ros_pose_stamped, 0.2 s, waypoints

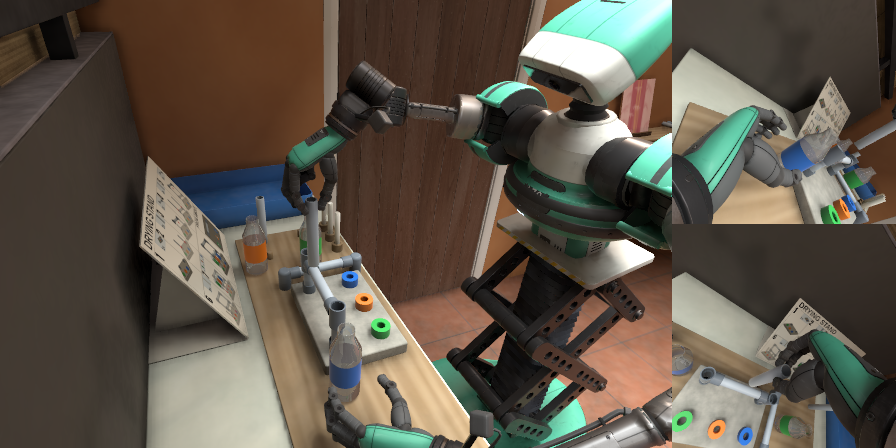R 606 -53 300, -1 -2 -100, 99 -13 0, 15, tips 15 30 124, 24 60 125, 6 60 125, -10 43 56, -22 41 51. L 613 179 89, -4 -100 -8, -100 4 0, 68, tips 15 -5 124, 21 -88 125, 3 -88 125, -13 -88 122, -27 -91 109. Camera 812 553 639, -33 -79 -51, -92 38 1
right_pose: {position: {x: 0.6056, y: -0.0534, z: 0.2995}, orientation: {x: 0.751, y: 0.660, z: -0.008, w: 0.004}}
right_gripper: {position: 0.0146}
right_thumb: {thumb_x: 0.0150, thumb_y: 0.0302, thumb_z: 0.1239}
right_index: {index_x: 0.0236, index_y: 0.0595, index_z: 0.1252}
right_middle: {middle_x: 0.0059, middle_y: 0.0601, middle_z: 0.1250}
right_ring: {ring_x: -0.0100, ring_y: 0.0430, ring_z: 0.0560}
right_little: {little_x: -0.0220, little_y: 0.0415, little_z: 0.0508}
left_pose: {position: {x: 0.6126, y: 0.1788, z: 0.0891}, orientation: {x: 0.510, y: -0.529, z: 0.471, w: 0.488}}
left_gripper: {position: 0.0684}
left_thumb: {thumb_x: 0.0148, thumb_y: -0.0049, thumb_z: 0.1243}
left_index: {index_x: 0.0209, index_y: -0.0884, index_z: 0.1254}
left_middle: {middle_x: 0.0035, middle_y: -0.0883, middle_z: 0.1251}
left_ring: {ring_x: -0.0129, ring_y: -0.0884, ring_z: 0.1218}
left_little: {little_x: -0.0274, little_y: -0.0907, little_z: 0.1087}

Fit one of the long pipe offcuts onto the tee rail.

right_pose: {position: {x: 0.6001, y: 0.0022, z: 0.3001}, orientation: {x: 0.733, y: 0.680, z: -0.003, w: 0.005}}
right_gripper: {position: 0.0000}
right_thumb: {thumb_x: 0.0150, thumb_y: 0.0392, thumb_z: 0.1219}
right_index: {index_x: 0.0226, index_y: 0.0545, index_z: 0.1242}
right_middle: {middle_x: 0.0059, middle_y: 0.0561, middle_z: 0.1240}
right_ring: {ring_x: -0.0101, ring_y: 0.0432, ring_z: 0.0558}
right_little: {little_x: -0.0217, little_y: 0.0415, little_z: 0.0507}
left_pose: {position: {x: 0.6128, y: 0.1788, z: 0.0896}, orientation: {x: 0.510, y: -0.529, z: 0.472, w: 0.487}}
left_gripper: {position: 0.0686}
left_thumb: {thumb_x: 0.0149, thumb_y: -0.0044, thumb_z: 0.1242}
left_index: {index_x: 0.0209, index_y: -0.0886, index_z: 0.1253}
left_middle: {middle_x: 0.0035, middle_y: -0.0884, middle_z: 0.1251}
left_ring: {ring_x: -0.0129, ring_y: -0.0886, ring_z: 0.1218}
left_little: {little_x: -0.0271, little_y: -0.0903, little_z: 0.1084}
